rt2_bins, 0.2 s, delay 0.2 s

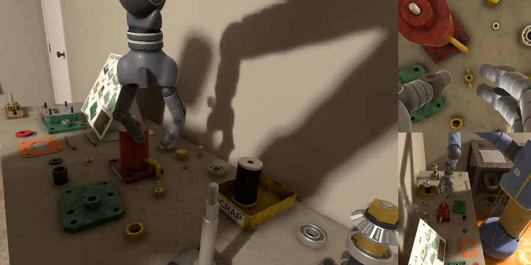R 707 -219 984, 18 5 -98, 46 -89 4, 33, tips 0 -28 177, 15 28 178, -15 27 178. Base. Camera 329 -504 1163, 85 40 -34, 44 -89 7

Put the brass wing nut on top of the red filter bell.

0 126 123 104 123 142 142 228 128 129 128 128 126 128 128 127 128 128 128 128
